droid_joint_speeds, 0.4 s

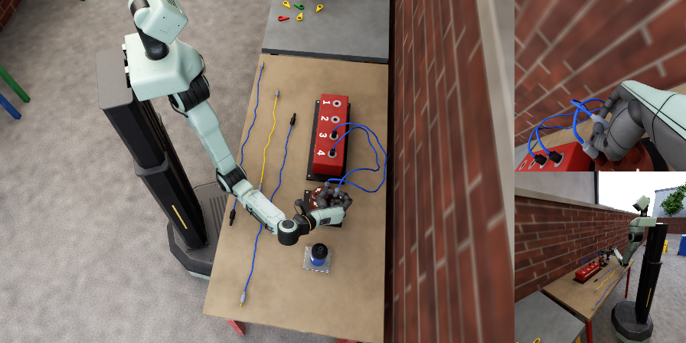R joints 66 19 92 74 -90 11, 510 -333 1020, 51 80 -32, 84 -54 -1, 3, tips 25 40 129, 25 70 131, 8 55 73, -14 52 65. Torso joints 646. Base. Camera 142 -889 2345, 7 48 -88, 97 -25 -6

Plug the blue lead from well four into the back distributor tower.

[0.01, -0.04, -0.24, 0.41, 0.11, -0.07, 1.00, 0.006, 0.025, -0.020, 0.006, -0.021, -0.023, 0.000, 0.000, 0.003, 0.000, 0.000, 0.002, 0.000, 0.000, 0.000, 0.000]
